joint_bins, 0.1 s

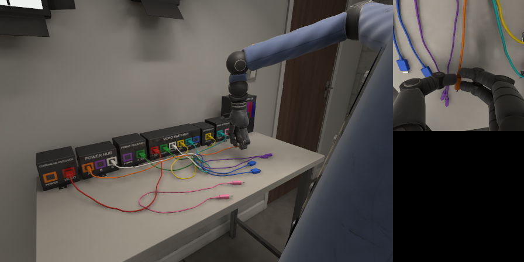R joints 117 53 -127 113 -76 7 166, 676 -416 48, -3 -10 -99, 93 -36 0, 3, tips 0 -14 158, 15 10 159, -15 13 160. Torso joints 661. Base. Camera 82 250 423, 77 -55 -33, -58 -81 0

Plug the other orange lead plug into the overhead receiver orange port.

129 125 130 129 127 130 124 0 128 128 128 128 128 128 128 128 128 128 128 128 128
